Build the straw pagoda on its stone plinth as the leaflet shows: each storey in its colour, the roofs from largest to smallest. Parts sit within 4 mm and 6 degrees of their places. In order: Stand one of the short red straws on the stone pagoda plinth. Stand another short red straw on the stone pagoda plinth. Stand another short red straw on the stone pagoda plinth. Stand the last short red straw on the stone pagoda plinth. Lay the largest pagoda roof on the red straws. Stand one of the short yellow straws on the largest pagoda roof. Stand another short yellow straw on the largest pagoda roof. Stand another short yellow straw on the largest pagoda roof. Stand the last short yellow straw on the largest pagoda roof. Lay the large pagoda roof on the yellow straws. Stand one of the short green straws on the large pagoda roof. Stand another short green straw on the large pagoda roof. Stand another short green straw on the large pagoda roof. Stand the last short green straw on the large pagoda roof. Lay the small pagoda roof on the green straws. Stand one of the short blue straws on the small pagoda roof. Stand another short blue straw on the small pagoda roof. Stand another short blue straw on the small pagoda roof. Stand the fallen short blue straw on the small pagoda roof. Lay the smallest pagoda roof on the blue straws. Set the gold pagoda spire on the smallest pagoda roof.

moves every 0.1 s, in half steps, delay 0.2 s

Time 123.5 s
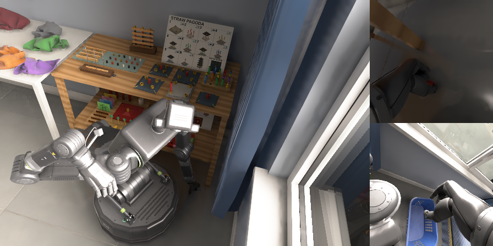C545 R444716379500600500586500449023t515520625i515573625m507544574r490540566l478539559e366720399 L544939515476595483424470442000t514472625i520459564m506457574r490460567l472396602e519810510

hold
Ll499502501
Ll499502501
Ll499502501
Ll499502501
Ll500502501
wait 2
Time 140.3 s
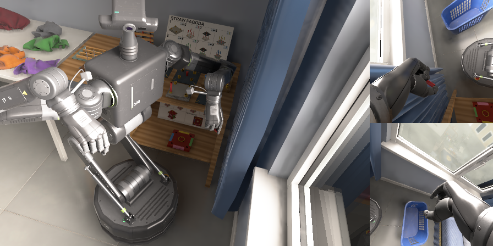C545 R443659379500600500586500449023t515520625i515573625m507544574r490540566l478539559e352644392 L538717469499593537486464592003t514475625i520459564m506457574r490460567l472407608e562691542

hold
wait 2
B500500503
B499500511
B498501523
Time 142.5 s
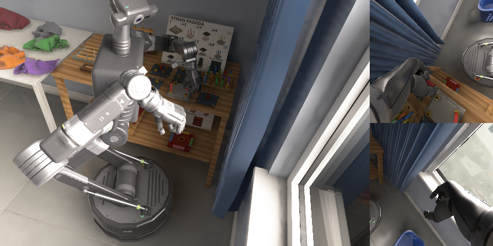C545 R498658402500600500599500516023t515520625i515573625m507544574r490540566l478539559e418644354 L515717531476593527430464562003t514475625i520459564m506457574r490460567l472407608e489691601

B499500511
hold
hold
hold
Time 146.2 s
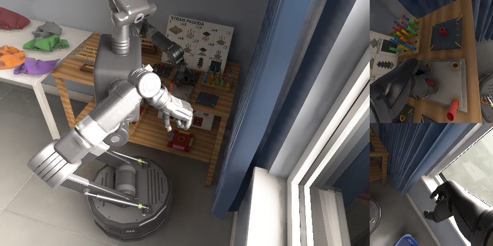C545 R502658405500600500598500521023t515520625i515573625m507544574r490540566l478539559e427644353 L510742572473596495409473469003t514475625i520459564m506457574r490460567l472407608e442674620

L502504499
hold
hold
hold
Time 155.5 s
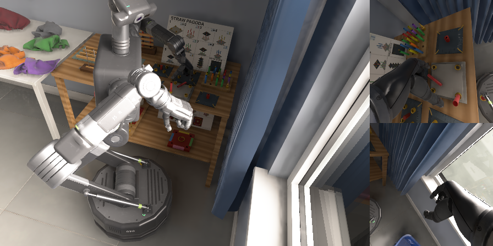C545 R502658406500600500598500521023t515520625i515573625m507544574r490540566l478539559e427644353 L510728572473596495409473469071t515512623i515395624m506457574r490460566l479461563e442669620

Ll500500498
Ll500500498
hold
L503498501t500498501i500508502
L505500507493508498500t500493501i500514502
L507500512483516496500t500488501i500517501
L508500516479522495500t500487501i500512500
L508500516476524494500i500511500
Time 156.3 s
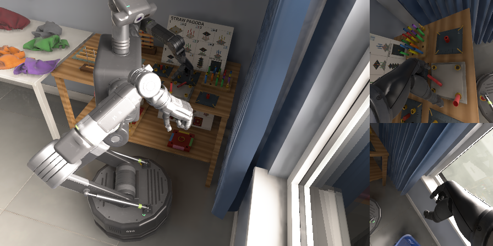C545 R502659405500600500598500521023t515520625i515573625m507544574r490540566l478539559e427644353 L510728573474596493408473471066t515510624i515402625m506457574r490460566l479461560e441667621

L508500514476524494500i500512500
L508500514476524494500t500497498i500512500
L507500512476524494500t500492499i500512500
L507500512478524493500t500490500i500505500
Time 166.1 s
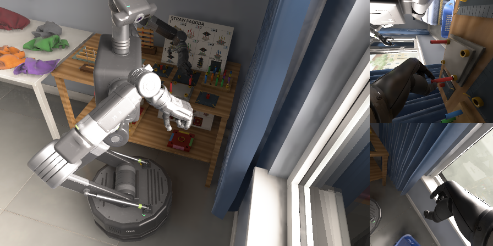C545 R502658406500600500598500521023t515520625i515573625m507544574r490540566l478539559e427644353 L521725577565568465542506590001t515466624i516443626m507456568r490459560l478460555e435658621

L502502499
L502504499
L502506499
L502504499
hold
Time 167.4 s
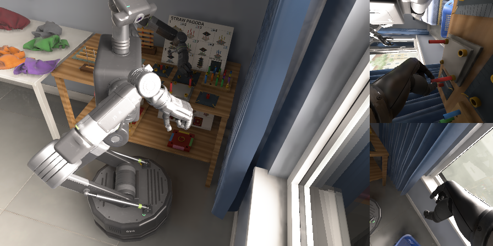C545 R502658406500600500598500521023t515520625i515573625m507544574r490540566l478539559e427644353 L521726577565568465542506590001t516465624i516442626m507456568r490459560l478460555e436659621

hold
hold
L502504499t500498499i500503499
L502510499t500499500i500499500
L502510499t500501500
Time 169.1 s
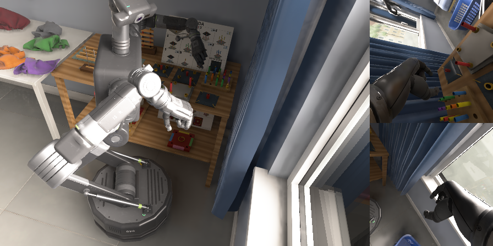C545 R503658406500600500598500521023t515520625i515573625m507544574r490540566l478539559e427644353 L538709584551584482513513598023t515480624i515427625m507457573r490459564l478460558e443668620

L568496521502470527500r500501501
L568504521502472527500
L569506523502472527500
L569512523502472527500
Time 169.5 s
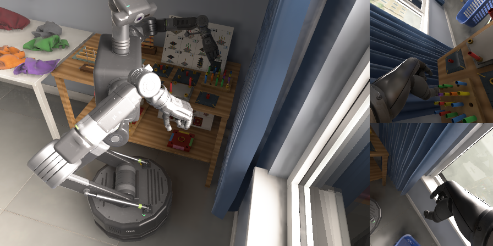C545 R502658406500600500598500521023t515520625i515573625m507544574r490540566l478539559e426644353 L552708589536593492489513599023t515480624i515426625m506457574r490460565l479461559e458676617

L569518525502470527500
L569528525502472527500
L567538524501472525500
L556550519502476523500
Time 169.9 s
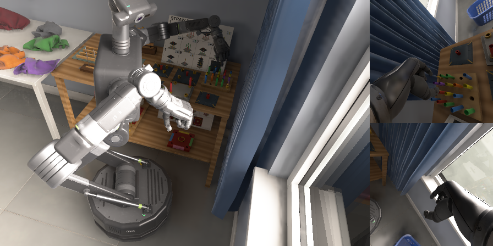C545 R503658406500600499598500521023t515520625i515573625m507544574r490540566l478539559e426644353 L565712595517598497468508594023t515480624i515426625m506457574r490460566l479461559e476678611

L540554515503480518500
L522548509502486512500
L510536505502492506500
L503518501501496502500
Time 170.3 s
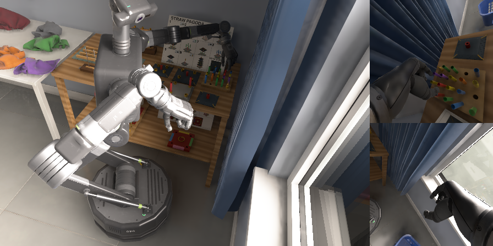C545 R503659406500600500598500521023t515520625i515573625m507544574r490540566l478539559e426644353 L575722598502600499452501588023t515480624i515426625m506457574r490460566l479461559e492678602

hold
hold
hold
hold
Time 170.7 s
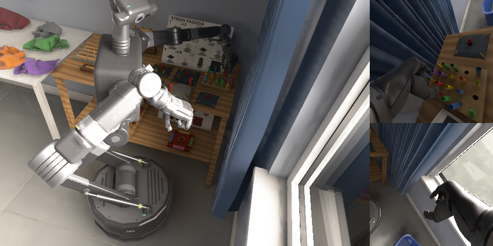C545 R503659406500600500598500521023t515520625i515573625m507544574r490540566l478539559e426644353 L575725598500600500450500586023t515480624i515426625m506457574r490460566l479461559e494679599

hold
L498500501
hold
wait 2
L500520500t499495500i500504500
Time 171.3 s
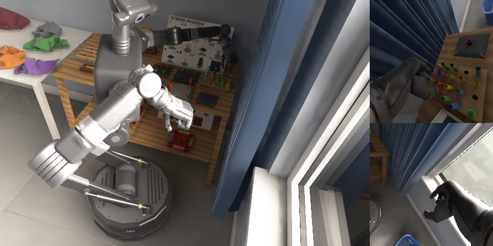C545 R503659406500600500598500521023t515520625i515573625m507544574r490540566l478539559e426644353 L575725598500600500450500586023t515480624i515426625m506457574r490460566l479461559e493679600

L500538500
L502540499i500504500
L503524501t500496500i500504500
L500512500t500496500i500504500
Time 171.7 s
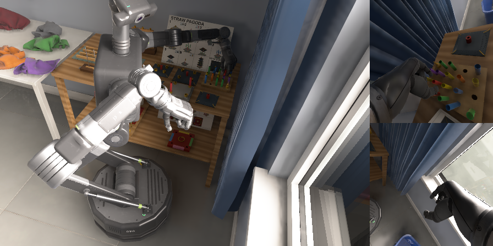C545 R503659406500600500598500521023t515520625i515573625m507544574r490540566l478539559e426644353 L575730599500600500450500586018t515476624i515429625m506457574r490460566l479461559e493681599

Lt500496500i500505500
Lt500496500i500505500
Lt500496500i500505500
Lt500496500i500505500
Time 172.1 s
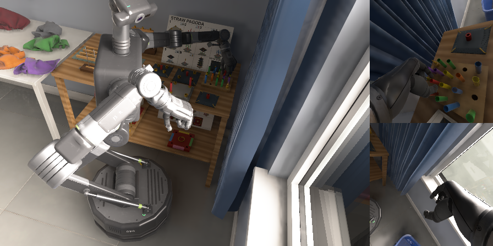C545 R503659406500600500598500521023t515520625i515573625m507544574r490540566l478539559e426644353 L575733598500600500450500586011t515471624i515434625m507457574r490460566l479461559e494682598

Lt500496500i500505500
Lt500496500i501505500
Lt500496500i501505500
Lt500499500
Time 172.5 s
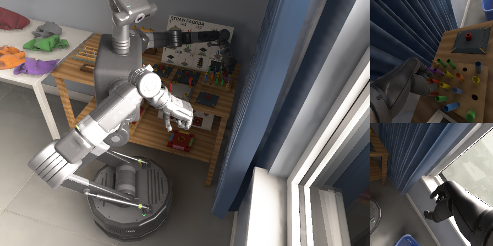C545 R503659406500600500598500521023t515520625i515573625m507544574r490540566l478539559e426644353 L575733599500600500450500586003t515467624i516440626m507457574r490460566l479461559e494682598

Lt500496498i500504498
Lt501494498i501506498m500500497r500500497l500500498
L500490500t501493498
L500472500t501492498i501507498m500500497l501500497e499484509
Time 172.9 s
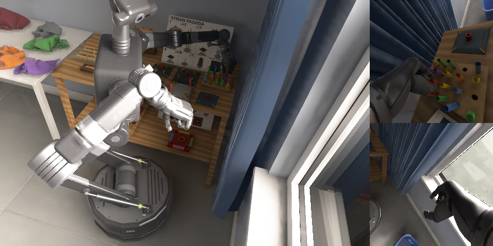C545 R503659406500600500598500521023t515520625i515573625m507544574r490540566l478539559e426644353 L575733599500600500450500586001t515466624i516442625m506457574r490460566l479461559e494682598

L496448500m500500497r500500497e491476516
L486426497m500500497l501499498e479474525
L465416492m500500497r500500497l500500498e457478540
L437422487m500500497l500500498
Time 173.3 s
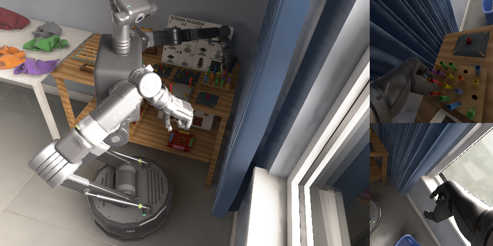C545 R503659406500600500598500521023t515520625i515573625m507544574r490540566l478539559e426644353 L575726598500600500450500586001t515465624i516442626m507456570r491460562l479461556e493679600

L415436483m500500497r499499498l500500498
L400450478
L390468475m500499498r500499498l500499499
L386482475
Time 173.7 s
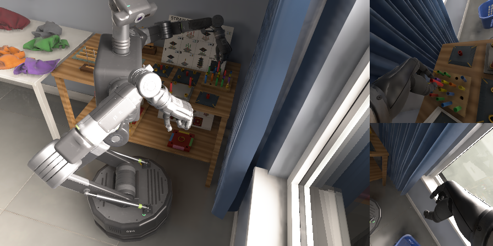C545 R503659406500600500598500521023t515520625i515573625m507544574r490540566l478539559e426644353 L561711596500600500450500586001t515465624i516442626m507456566r490459559l479460553e480676610

L388492474
L388500474r499499499l500499499
L388508476
L390516475
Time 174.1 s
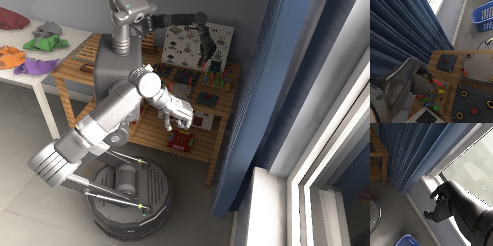C545 R502658406500600500598500521023t515520625i515573625m507544574r490540566l478539559e426644353 L537707590500600501450500586001t515465624i516442626m507455565r490459558l479459553e456671619

L390522475e397410494
L395530476e408414483
L409536481e424432480
L429542486
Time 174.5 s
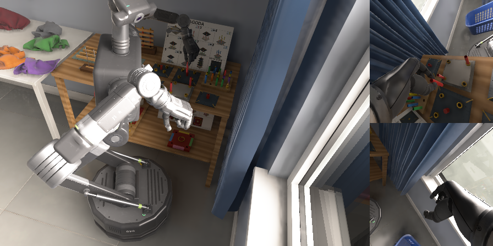C545 R502658406500600500598500521023t515520625i515573625m507544574r490540566l478539559e426644353 L514711585500600500450500587001t515465624i516442626m507455565r490458557l478458552e433655620

L456540491
L479534495
L493522498
L500510500
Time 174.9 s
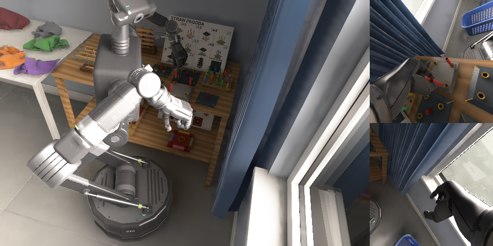C545 R502658405500600500598500521023t515520625i515573625m507544574r490540566l478539559e427644353 L500719582500600500450500586001t515465624i516442626m507455565r490458557l478458552e421644617

L502502499
hold
hold
hold
hold
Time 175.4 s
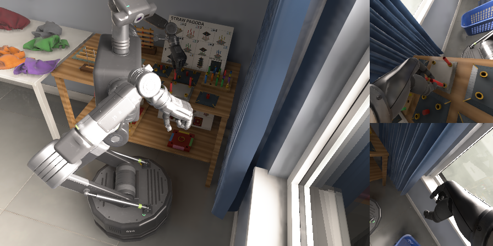C545 R502658406500600500598500521023t515520625i515573625m507544574r490540566l478539559e427644353 L500721582500600500450500586001t515465624i516442626m507455565r490458557l478458552e421644617

L504498500
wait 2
L502500499
hold
L502502499
L503512501498500501500
L503522501494500500500
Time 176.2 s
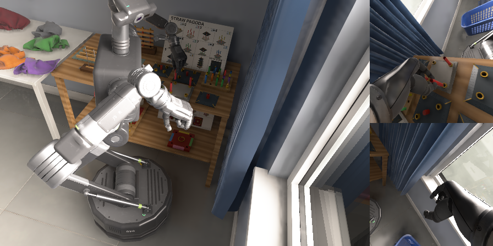C545 R502658406500600500598500521023t515520625i515573625m507544574r490540566l478539559e427644353 L500721582500600500450500586001t515465624i516442626m507455565r490458557l478458552e421644617

L503524501
L503520501
L502516499
L502512499
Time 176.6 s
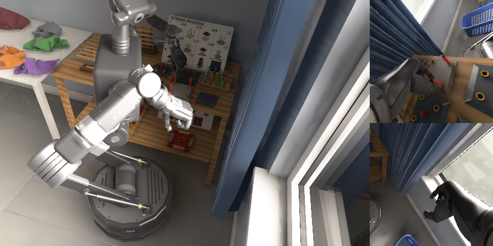C545 R502658406500600500598500521023t515520625i515573625m507544574r490540566l478539559e427644353 L500725582500600497450503586001t515465624i516442626m507455565r490458557l478458552e422646618

hold
hold
hold
L502506499t501496499i501504499
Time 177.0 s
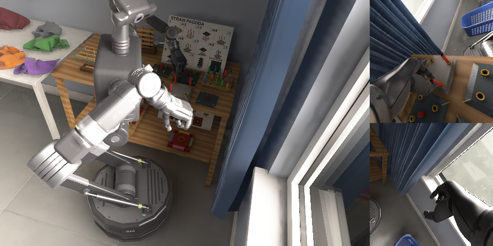C545 R502658406500600500598500521023t515520625i515573625m507544574r490540566l478539559e427644353 L500727582500600497450503586001t515465624i516442626m507455565r490458557l478458552e423647618

L502510499t500499500i500501500
L502510499t500501500i500499500
L502500499t500502500i500498500
L502482499t500502500i500498500
L504462500t500503500i499497500
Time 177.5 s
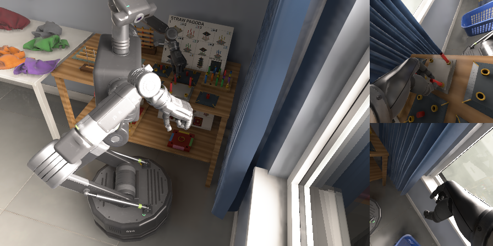C545 R502658406500600500598500521023t515520625i515573625m507544574r490540566l478539559e427644353 L500729582500600497450503586003t515466624i516441626m507455565r490458557l478458552e424647618

L517446504500498500500t500508500i499491500m500500502r500501502l500501502
L536440510501496502500t500512500i499487500m500499504r500501504l501503503
L565446518501494502500t500509500m500501506l501502504
L589456526500492500500m500500504l501502503
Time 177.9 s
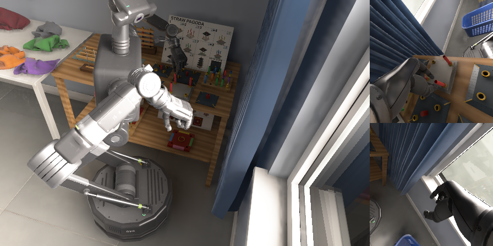C545 R502658406500600500598500521023t515520625i515573625m507544574r490540566l478539559e427644353 L501722582500600497449503586009t515470624i515437626m507455565r490458557l478459552e422646618

L604468533502490499500t500502500r501502503l500500502
L610480536502490499500m499500502r501502503l500500502
L612490535502490499500r500501503
L613496534502488499500l501500502
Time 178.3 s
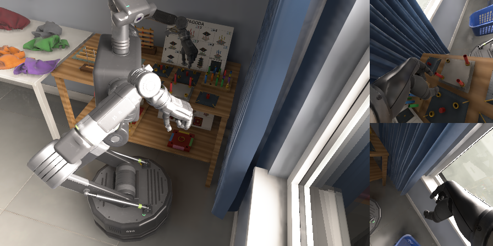C545 R502659406500600500598500521023t515520625i515573625m507544574r490540566l478539559e427644353 L518713587500600498445502583023t515479624i515427626m507455571r490460562l479461556e432655620

L611502533503488501500m500500502r500499501
L613508534503488501500r500499501l500500502
L612514535504490499500r500499501l500500501e605534471
L612518535504490499500m500501501
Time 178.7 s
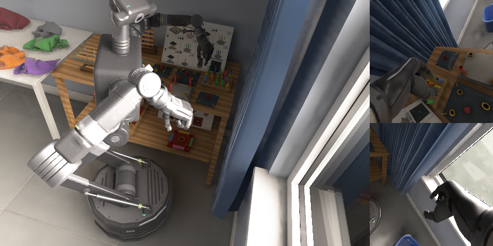C545 R502658406500600500598500521023t515520625i515573625m507544574r490540566l478539559e427644353 L541712595500600498438501579023t515479624i515426626m506456572r490461565l479461559e453671619

L609524534504490499500
L604532531502490499500
L585536526504494499500
L563538521504496499500
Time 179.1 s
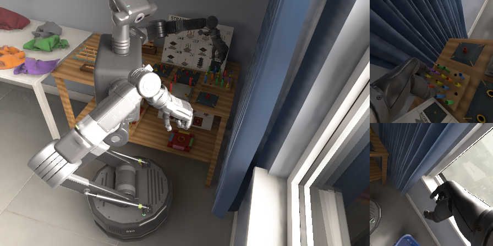C545 R502658406500600499598500521023t515520625i515573625m507544574r490540566l478539559e426644353 L563716602499600498432501574023t515479624i515426626m506457574r490460566l479461560e475677612

L537536514
L517528506
L504516505503498497500
hold
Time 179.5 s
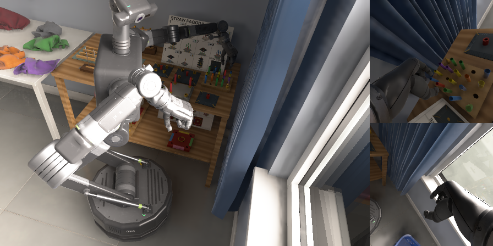C545 R503659406500600500598500521023t515520625i515573625m507544574r490540566l478539559e426644353 L577723606499600499430500571023t515479624i515426626m506457574r490460566l479461560e491678602

L499500503
L500500500500500500500
hold
L502502499t500497500i500505500
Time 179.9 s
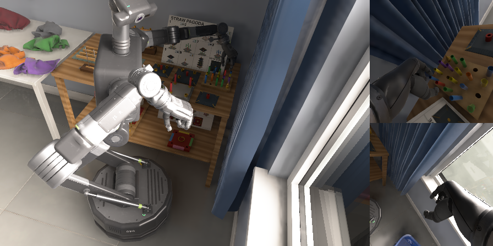C545 R503658406500600500598500521023t515520625i515573625m507544574r490540566l478539559e426644353 L578725607500600500429500571023t515479624i515426626m506457574r490460566l479461560e491679602

L502518499t500495500i500507500
L502536499t500495500i500507500
L500538500t500495500i500508499
L500526500t500496500i500507499
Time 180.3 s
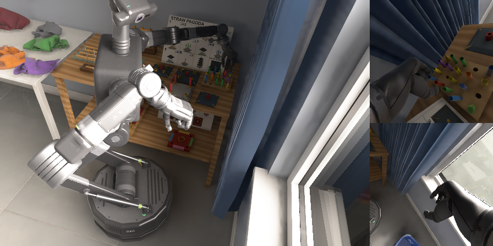C545 R503659406500600500598500521023t515520625i515573625m507544574r490540566l478539559e426644353 L578728607500600500429500571017t515476624i515431626m506457574r490460566l479461560e491679602

L500512500t500496500i501507500
Lt500496500
Lt500495500i501505500
Lt500495500i500506500
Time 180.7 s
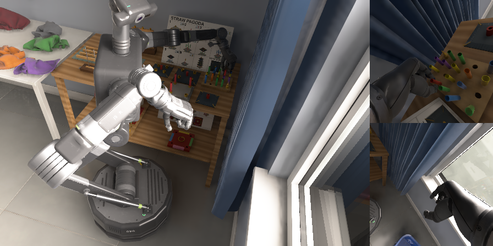C545 R503659406500600500598500521023t515520625i515573625m507544574r490540566l478539559e426644353 L578733607500600500429500571008t515471625i516439626m506457574r490460566l479461560e491682601

Lt500495500i500506500
Lt500499500i500502500
Lt500495498i501505497m500500499l500500499
Lt501492497i502508496m500500497r500500497l501500497
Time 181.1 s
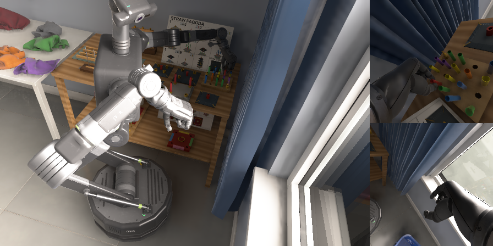C545 R503659406500600500598500521023t515520625i515573625m507544574r490540566l478539559e426644353 L578733607500600500429500571002t515468625i516444627m506457574r490460566l479461560e491682601

L500500500i501507497
L498500501t501491498i501508498m500500497r500500497
Lm500500497r500500497l500500497
Lm500500497
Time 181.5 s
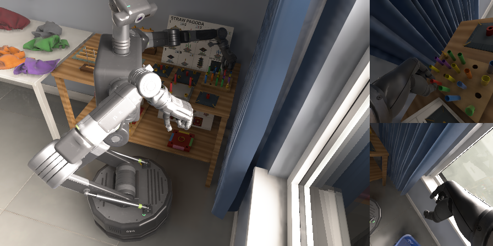C545 R503659406500600500598500521023t515520625i515573625m507544574r490540566l478539559e426644353 L578733607500600500429500571001t515467624i516444625m506457571r490460563l479461557e491682601

Lm500500497r500500497
Lm500500497r500499497l500499498
L500492500
L500476500m500499498
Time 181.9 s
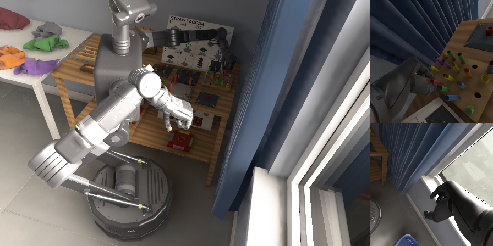C545 R503659406500600500598500521023t515520625i515573625m507544574r490540566l478539559e426644353 L577733607500600500429500571001t515467624i516444626m506457568r490460560l479461554e491682601

L497452497m500499498r499499499l500499499
L491430493500502500500e489472521
L478420481500506500500e473470530
L461424464501508502500
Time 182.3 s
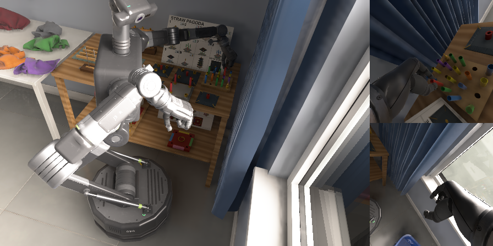C545 R503659406500600500598500521023t515520625i515573625m507544574r490540566l478539559e426644353 L577726606500600500429500571002t515467624i516444626m506456565r490459558l478460553e490680602

L442434449498508501500
L431450441498508501500
L422464435498508501500
L420476430498510501500
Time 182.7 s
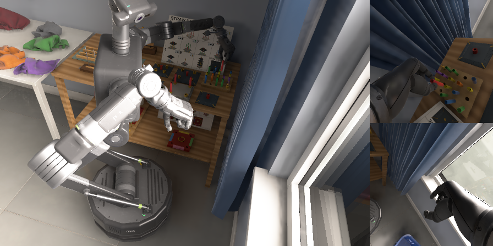C545 R503659406500600500598500521023t515520625i515573625m507544574r490540566l478539559e426644353 L568712599500600500433500574002t515467624i516444626m506455565r490458558l478459552e481676609

L420486430498510501500
L419494428498510501500
L419502428498510501500
L419506428498512501500
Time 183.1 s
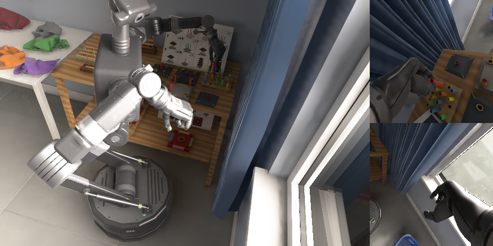C545 R502658406500600500598500521023t515520625i515573625m507544574r490540566l478539559e426644353 L551707584500600500438500579002t515467624i516444626m506455565r490458558l478459552e466674616

L420512430498510501500
L420518430500510500500
L423524431501510502500
L428530435499508503500
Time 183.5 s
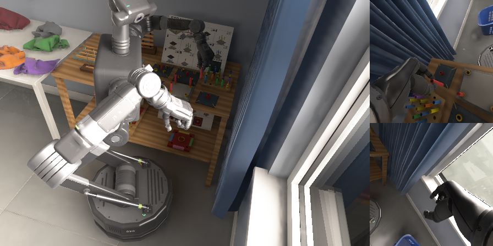C545 R502658406500600500598500521023t515520625i515573625m507544574r490540566l478539559e426644353 L534709569501600500444500583002t515467624i516444626m506455565r490458558l478459552e454671619

L438536444498506501500
L452540458498506501500
L470536473
L487530488
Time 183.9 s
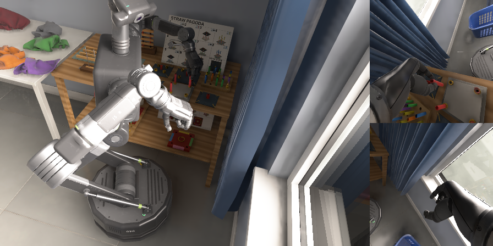C545 R502659405500600500598500521023t515520625i515573625m507544574r490540566l478539559e427644353 L520715556501600500449500586002t515467624i516444626m506455565r490458558l478459552e446667620

L497520497
hold
hold
hold
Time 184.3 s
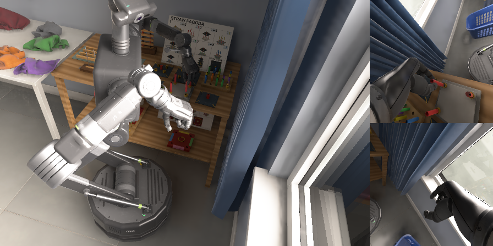C545 R502659406500600500598500521023t515520625i515573625m507544574r490540566l478539559e427644353 L516721554500600500450500587002t515467624i516444626m506455565r490458558l478459552e444667620

hold
hold
L504500500
hold
L504498500
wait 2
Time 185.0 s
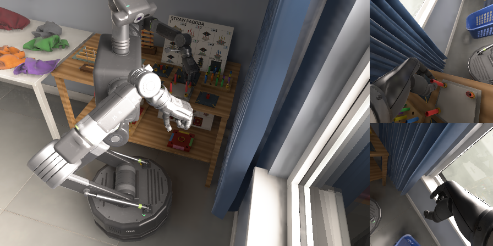C545 R502659406500600500598500521023t515520625i515573625m507544574r490540566l478539559e427644353 L517721554500600500450500587002t515467624i516444626m506455565r490458558l478459552e444668620

L503512497
L503524497
L503528497
L502520499
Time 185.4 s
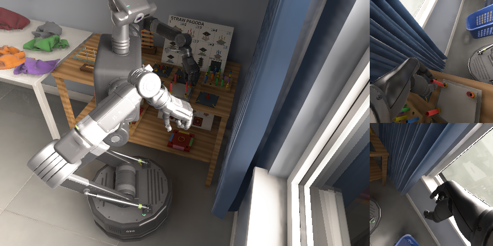C545 R502658405500600500598500521023t515520625i515573625m507544574r490540566l478539559e427644353 L517722554500600500450500586002t515467624i516444626m506455565r490458558l478459552e445668620

L502516499
L503512501
L503508501
hold
